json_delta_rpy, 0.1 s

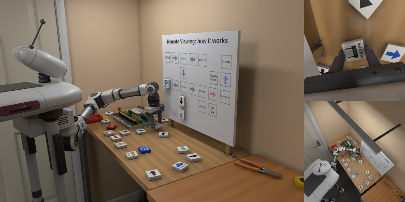R 732 -153 36, 10 -2 -99, -99 5 -10, 49. Base. Camera -317 -1136 523, 70 68 -23, 69 -72 -3

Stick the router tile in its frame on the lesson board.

{"arm": {"position": {"x": -3.4, "y": -12.9, "z": 12.2}, "rotation": {"roll": -0.5, "pitch": -4.0, "yaw": -0.6}, "grip": 0.37}}
